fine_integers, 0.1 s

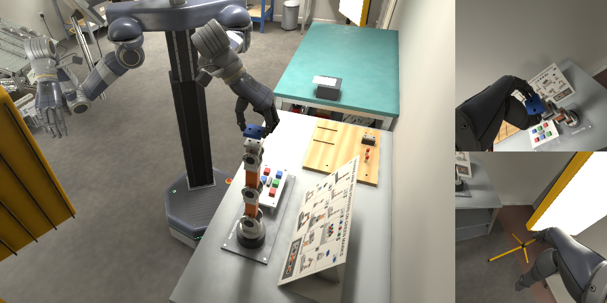R 348 -438 400, 0 0 -100, 100 0 0, 96, tips 15 -12 123, 21 106 124, 4 106 125, -13 107 122, -28 104 102. L 675 113 507, 0 0 -100, -58 -82 0, 40, tips 16 -18 125, 24 -73 125, 6 -73 126, -10 -43 56, -22 -42 51. Base. Camera 1245 -67 972, -73 14 -67, 22 98 -3
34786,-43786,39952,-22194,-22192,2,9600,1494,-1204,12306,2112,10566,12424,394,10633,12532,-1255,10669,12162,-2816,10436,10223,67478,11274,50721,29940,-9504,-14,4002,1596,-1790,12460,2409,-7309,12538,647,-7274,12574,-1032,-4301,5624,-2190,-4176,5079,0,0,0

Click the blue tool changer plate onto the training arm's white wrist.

34780,-43791,39952,-22194,-22192,25,9600,1492,-1200,12307,2113,10562,12425,393,10631,12533,-1256,10666,12164,-2816,10434,10224,67459,11488,50722,29944,-9501,-14,2512,1726,-4782,11665,2238,-5928,12144,585,-5686,12049,-1066,-4250,5590,-2151,-4174,5071,21,-6,-2
